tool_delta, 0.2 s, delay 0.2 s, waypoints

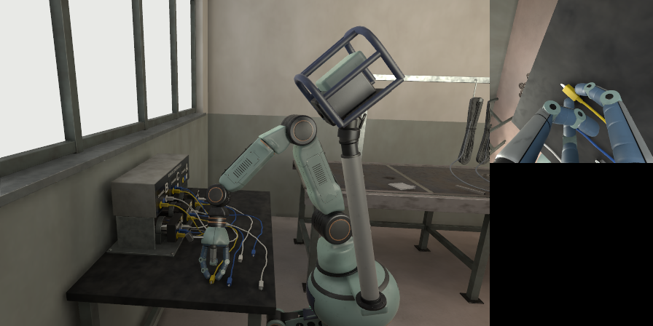R -85 579 853, -3 91 -41, 5 42 91, 25, tips 0 28 102, 17 5 148, -15 4 150. Base. Camera 599, 1 24 97, 100 -3 0

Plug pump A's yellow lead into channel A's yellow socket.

R503496503500503506503t500500501i500500500m495503498 B500500500
